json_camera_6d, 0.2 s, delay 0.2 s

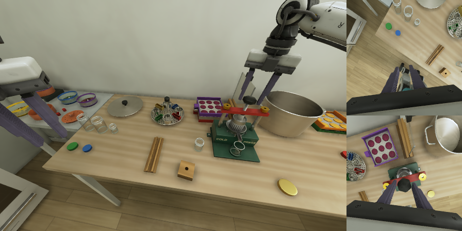R 305 -67 459, 0 75 66, 85 35 -39, 54. L -301 50 282, 0 75 66, 82 -38 43, 36. Base. Head 0 41. Camera 501, 0 -75 -66
{"right": {"position": [0.305, -0.067, 0.459], "rotation": [0.526, -0.563, 0.638, 0.851, 0.351, -0.392], "gripper": 0.054}, "left": {"position": [-0.301, 0.050, 0.282], "rotation": [-0.570, -0.545, 0.615, 0.821, -0.379, 0.427], "gripper": 0.036}, "base": [0.000, 0.000, 0.000], "head": [0.001, 0.722]}

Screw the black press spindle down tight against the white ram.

{"right": {"position": [0.305, -0.067, 0.459], "rotation": [0.449, -0.591, 0.670, 0.894, 0.300, -0.333], "gripper": 0.039}, "left": {"position": [-0.302, 0.050, 0.282], "rotation": [-0.570, -0.545, 0.615, 0.821, -0.379, 0.427], "gripper": 0.036}, "base": [0.000, 0.000, 0.000], "head": [0.000, 0.722]}
